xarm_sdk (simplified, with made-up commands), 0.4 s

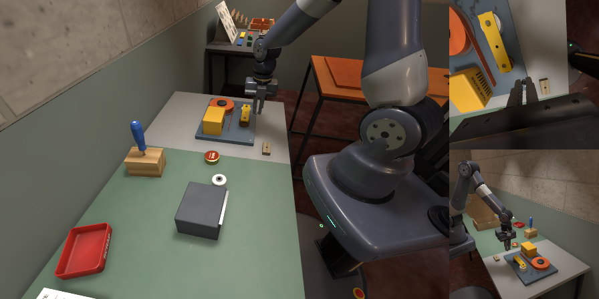R 233 -367 120, 0 0 -100, -96 29 0, 10. Base. Camera 485 276 534, -15 -72 -68, -98 17 3
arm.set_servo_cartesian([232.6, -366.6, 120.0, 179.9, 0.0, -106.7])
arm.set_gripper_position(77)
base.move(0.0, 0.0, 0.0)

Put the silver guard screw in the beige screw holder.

arm.set_servo_cartesian([216.3, -274.1, 82.6, 179.2, 0.1, -137.9])
arm.set_gripper_position(55)
base.move(-0.1, 0.0, 0.0)
